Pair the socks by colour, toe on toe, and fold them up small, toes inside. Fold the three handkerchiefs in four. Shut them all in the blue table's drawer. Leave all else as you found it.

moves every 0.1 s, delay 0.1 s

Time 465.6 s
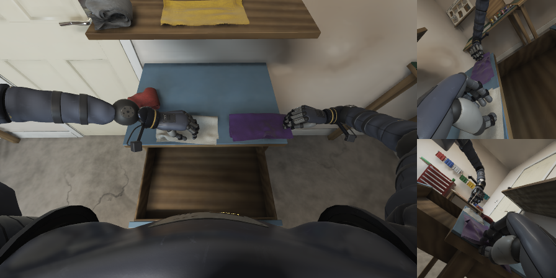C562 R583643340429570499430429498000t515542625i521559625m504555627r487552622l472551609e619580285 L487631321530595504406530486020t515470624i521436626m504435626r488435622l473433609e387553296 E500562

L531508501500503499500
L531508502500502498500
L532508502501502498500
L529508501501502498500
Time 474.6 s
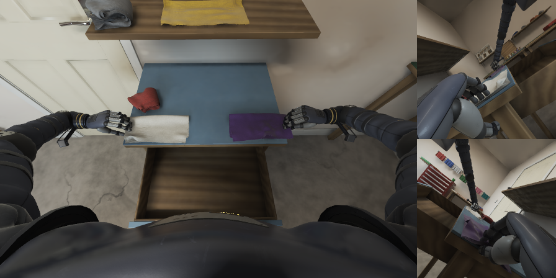C562 R583643340429570499430429498000t515542625i521559625m504555627r487552622l472551609e619580285 L413648337571571501429571500051t515486625i521420625m504420626r488420622l473418609e388585285 E500562

L502492500500500503500i500501500
L507492500500500503500
L512496500500500503500
L509501500500500503500
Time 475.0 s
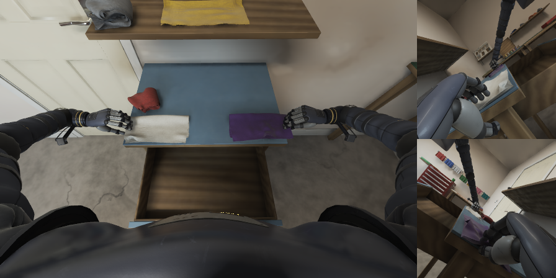C562 R583643340429570499430429498000t515542625i521559625m504555627r487552622l472551609e619580285 L416646337568574501426568500050t515486625i521421625m504421626r488420622l473418609e383579283 E500562

L504504501
L501505501
L500505500
L498503500500500499500
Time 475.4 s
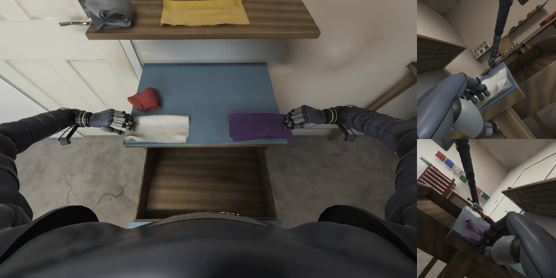C562 R583643340429570499430429498000t515542625i521559625m504555627r487552622l472551609e619580285 L416648337567575501425567500050t515486625i521421625m504421626r488420622l473418609e383580283 E500562

L495501500500500498500
L493501500
L493501500500500499500
L494501500500500498500
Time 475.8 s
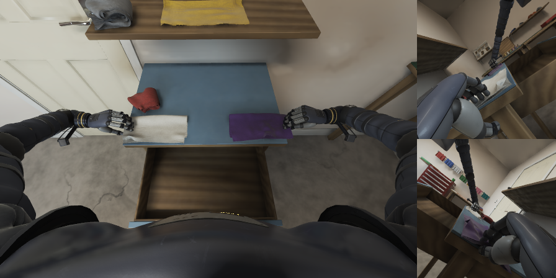C562 R583643340429570499430429498000t515542625i521559625m504555627r487552622l472551609e619580285 L414648337568573501427568500050t515486625i521420625m504420626r488420622l473418609e385582284 E500562

L494501500500500498500
L493501500
L493501500500500499500
hold
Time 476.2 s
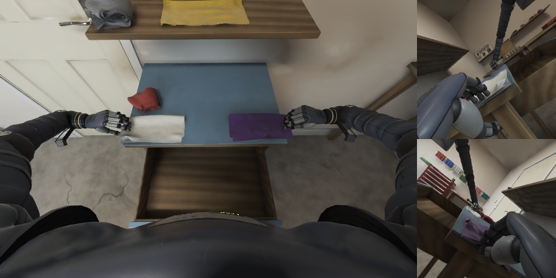C562 R583643340429570499430429498000t515542625i521559625m504555627r487552622l472551609e619580285 L411648337570571501429570500050t515486625i521420625m504420626r488420622l473418609e388585286 E500562

hold
Lm500501499
hold
Lt500496500i500505500m500505500r500504500l500504500
L501499501500500499500t500495500r500505500l500505500
L502498501500500498500t500495500i500505500r500505500l500505500
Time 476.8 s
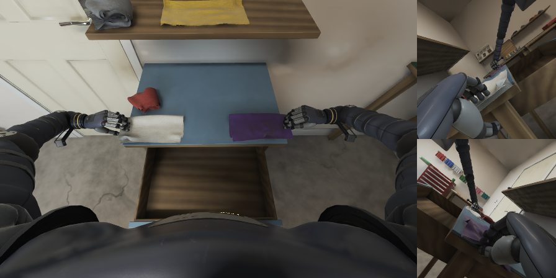C562 R583643340429570499430429498000t515542625i521559625m504555627r487552622l472551609e619580285 L411648337571571501429571500045t515483625i521423626m504423625r488423622l473422609e389586286 E500562

L502499500499500497500t500495500i500505500m500505500r500506500l500505500
L502499500t500496500i500506500m500505500r500506500l500505500
L502499500500500498500t500496500i500506500m500505500r500506500l500505500
L502498500500500498500t500496500i500506500m500506500r500506500l500505500
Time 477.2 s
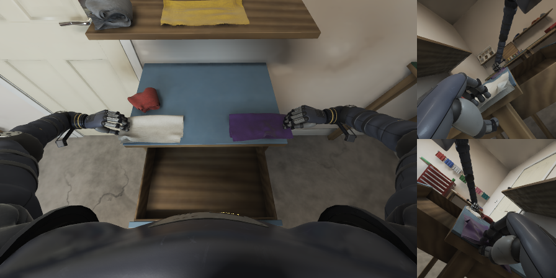C562 R583643340429570499430429498000t515542625i521559625m504555627r487552622l472551609e619580285 L412647337573568501432573499036t515478625i521427626m504427626r488430622l473427609e390587286 E500562

L502499500500500498500t500495500i500506500m500506500r500506500l500505500
L502499500500500498500t500495500i500507500m500506500r500506500l500505500
L502499500500500497500t500495500i500507500m500506500r500506500l500505500
L501499500t500495499i500508499m500506499r500506500l500505500
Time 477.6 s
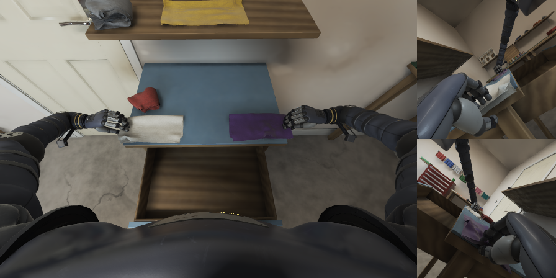C562 R583643340429570499430429498000t515542625i521559625m504555627r487552622l472551609e619580285 L412646337575566501434575500025t516473625i521433626m504433626r488437622l473433609e391588287 E500562

L501499500500500499500t499495500i500508499m500507499r500506499l500505500
L501498500t499496500i500508499m500506499r500507499l500505500
Lt500496500i500507499m500506499r500506499l500505500
L500499500t500495500i500507499m500505500r500505500l500505500
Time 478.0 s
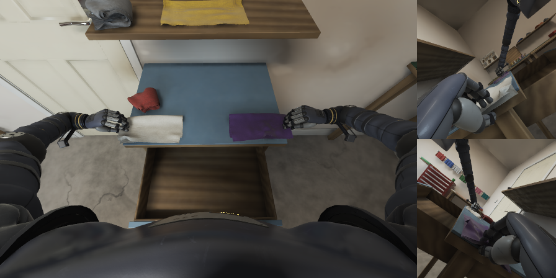C562 R583643340429570499430429498000t515542625i521559625m504555627r487552622l472551609e619580285 L413645337577564501436577500013t515468624i521440626m504440625r488444622l473440609e390587286 E500562

L500498500t500495500i500507499m500505500r500505500l500505500
L500498500t500495500i500507500m500505500r500505500l500505500
L500499500t500495500i499507500m500506500r500506500l500505500
L501499500t500494500i499508499m500506500l500505500
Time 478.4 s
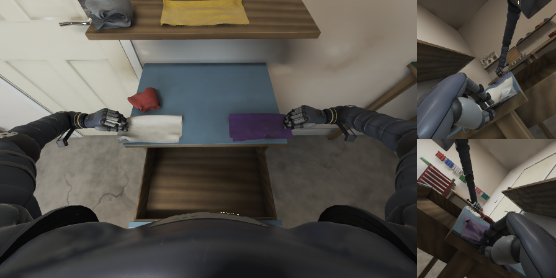C562 R583643340429570499430429498000t515542625i521559625m504555627r487552622l472551609e619580285 L413644337577564501436577500003t515463625i522445627m504445626r487450622l473447609e388586285 E500562

Lt500493499i499504498m500507499l500505500
L500501501t500490499i500503499m500507499
Lt501490497i500507498m501504498
Lt502484495i499510497m501506497
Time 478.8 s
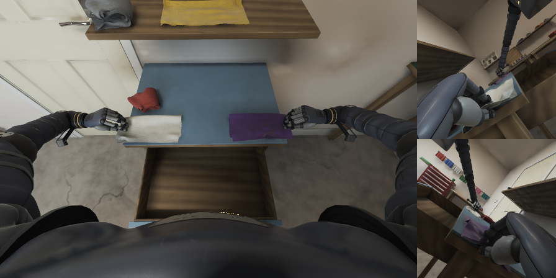C562 R583643340429570499430429498000t515542625i521559625m504555627r487552622l472551609e619580285 L413643337577564501436577500001t514463626i521447626m503447628r487452622l473451609e388586285 E500562

Lt502479492i499513495m501508495
hold
hold
Lt502481493
L500502500
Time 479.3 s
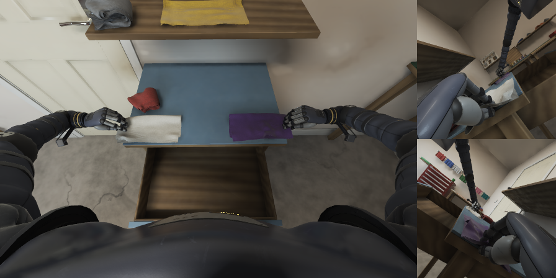C562 R583643340429570499430429498000t515542625i521559625m504555627r487552622l472551609e619580285 L413643337577564501436577500000t515461625i523448626m504446627r487452622l473452609e388586285 E500562

R500499500 L500500500e500495502
R500494500e500493499 L500495500e501491503
R500489500e500487500 L500489500e501487501
R500483500e500483500 L500484500e501484500
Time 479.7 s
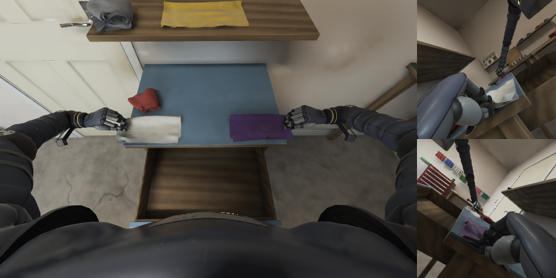C562 R583643339429570499430429499000t515542625i521559625m504554627r488551622l472551609e619580285 L413643337577564501436577500000t515460625i523448626m504448626r487453622l473452609e388585285 E500562

R500478500e501479499 L500479500e499479499
R500474500e503475498 L500474500e495474498
R499475500e503476498 L500475499e495475498
R500479500e501479499 L500478499e499478499
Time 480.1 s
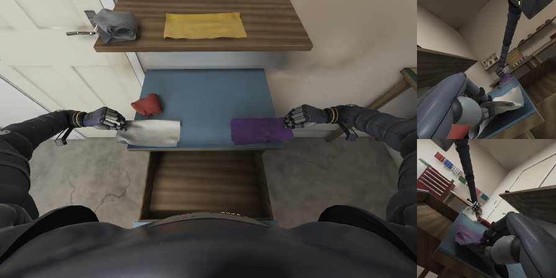C562 R583641339429570499430429499000t515542625i521559625m504554627r488550622l472551609e620578284 L413642337576565501435576500000t515460625i523448626m504448626r487453622l473452609e386583285 E500562

R500481500e499480500 L500480500e501480501
R500480500e500479500 L500480500e501480501
R500479500e501479500 L501479500e500480500
R500480500e500480500 L500479500e501481500
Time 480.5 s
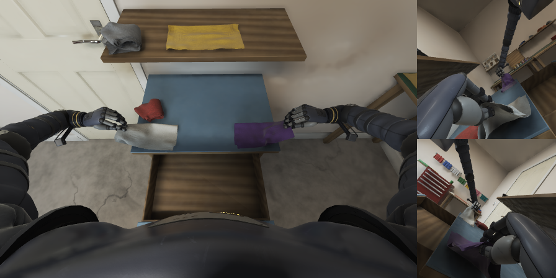C562 R583642339429570499430429499000t515542625i521559625m504554627r488550622l472551609e620578284 L413642337576564501436576500000t515460625i523448626m504448626r487453622l473452609e386583285 E500562

R500479500e500480500 L500479500e501480500
R500478500e501479500 L500479500e500479500
R500480500e501479500 L500480500e500480500
R500482500e500481500 L500481499e501481500
